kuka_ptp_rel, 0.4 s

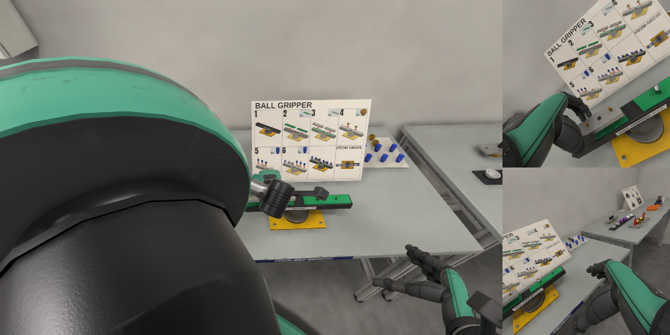R joints -7 12 -26 121 26 -53 44, 383 45 176, -2 76 -65, 100 2 -1, 96, tips 15 -12 123, 21 106 124, 4 106 125, -13 107 122, -28 104 102. L joints -10 71 -33 133 4 -97 117, 301 368 114, 9 15 -98, -48 -86 -18, 28, tips 14 -25 124, 23 -69 125, 6 -69 125, -10 -43 56, -22 -42 51. Torso joints 435. Base. Head 58 46. Camera 44 69 636, 37 59 -72, 85 -53 0

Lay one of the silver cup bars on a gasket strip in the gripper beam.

L: PTP_REL {A1 0.03, A2 -1.17, A3 -0.84, A4 -1.15, A5 -1.28, A6 0.50, A7 -0.09}
L: GRIP(13.7)
